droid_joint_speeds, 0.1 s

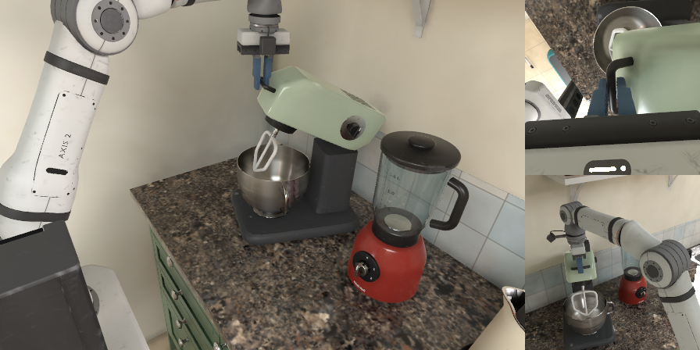R joints 78 24 66 0 91 -59, 178 -547 408, 0 2 -100, -33 -95 -2, 11. Torso joints 578. Camera -518 -60 690, 69 -49 -54, -57 -82 3

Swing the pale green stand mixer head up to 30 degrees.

[0.03, 0.14, -0.33, 0.00, 0.19, -0.03, 1.00, 0.000]
